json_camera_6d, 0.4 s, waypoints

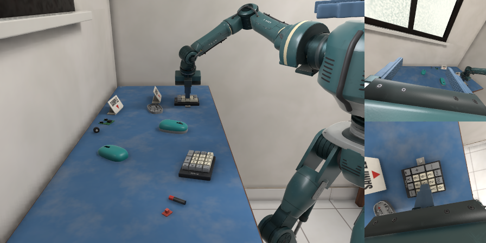R 25 -122 1327, 0 72 69, 100 0 0, 0. L 243 -194 496, -93 -7 36, 36 -39 85, 110. Base. Camera 444, 0 -92 -38
{"right": {"position": [0.025, -0.122, 1.327], "rotation": [-0.003, -0.691, 0.723, 1.000, -0.004, 0.001], "gripper": 0.000}, "left": {"position": [0.243, -0.194, 0.496], "rotation": [-0.082, -0.917, -0.389, 0.358, -0.392, 0.848], "gripper": 0.110}, "base": [0.000, 0.000, 0.000]}

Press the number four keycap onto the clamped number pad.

{"right": {"position": [0.025, -0.115, 1.330], "rotation": [-0.003, -0.692, 0.722, 1.000, -0.004, 0.001], "gripper": 0.000}, "left": {"position": [0.242, -0.194, 0.496], "rotation": [-0.082, -0.917, -0.389, 0.358, -0.392, 0.848], "gripper": 0.110}, "base": [0.000, 0.000, 0.000]}
